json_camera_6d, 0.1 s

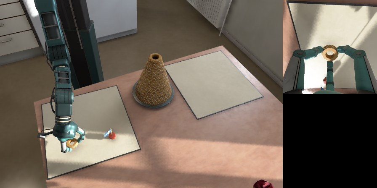R -307 213 983, -1 63 77, 15 -76 63, 45, tips 0 -31 152, 27 16 152, -26 15 152. Base. Camera 948, 0 -63 -78
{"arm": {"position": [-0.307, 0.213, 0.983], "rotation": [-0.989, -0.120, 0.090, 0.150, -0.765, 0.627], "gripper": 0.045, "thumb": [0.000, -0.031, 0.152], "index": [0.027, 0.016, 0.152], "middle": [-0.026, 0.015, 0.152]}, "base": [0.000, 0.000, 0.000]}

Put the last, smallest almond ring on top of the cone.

{"arm": {"position": [-0.272, 0.172, 0.981], "rotation": [-0.997, -0.060, 0.042, 0.073, -0.774, 0.629], "gripper": 0.030, "thumb": [0.000, -0.021, 0.148], "index": [0.014, 0.008, 0.147], "middle": [-0.014, 0.009, 0.148]}, "base": [0.000, 0.000, 0.000]}
